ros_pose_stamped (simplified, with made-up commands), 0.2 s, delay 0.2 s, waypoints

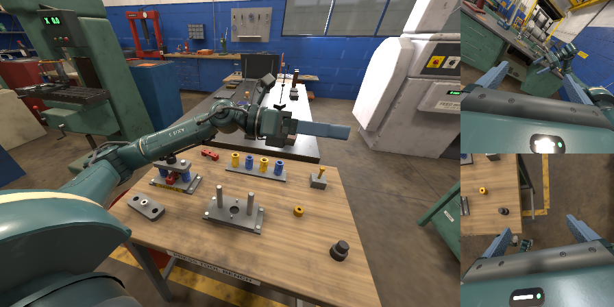R 417 -280 243, 40 16 -90, 38 -92 0, 110. L 444 27 336, 17 -99 2, -90 -14 42, 110. Base. Camera 105 44 486, 71 41 -57, 50 -86 0
right_pose: {position: {x: 0.4175, y: -0.2796, z: 0.2430}, orientation: {x: -0.957, y: -0.190, z: -0.217, w: 0.043}}
right_gripper: {position: 0.1100}
left_pose: {position: {x: 0.4435, y: 0.0274, z: 0.3365}, orientation: {x: 0.619, y: -0.327, z: 0.435, w: 0.566}}
left_gripper: {position: 0.1100}
base: {forward: 0.0000, left: 0.0000, turn_left: 0.000}

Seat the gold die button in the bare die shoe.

right_pose: {position: {x: 0.4173, y: -0.2794, z: 0.2431}, orientation: {x: -0.955, y: -0.195, z: -0.217, w: 0.046}}
left_pose: {position: {x: 0.4413, y: -0.0085, z: 0.2265}, orientation: {x: 0.754, y: -0.376, z: 0.285, w: 0.458}}
base: {forward: -0.0004, left: -0.0003, turn_left: 0.000}
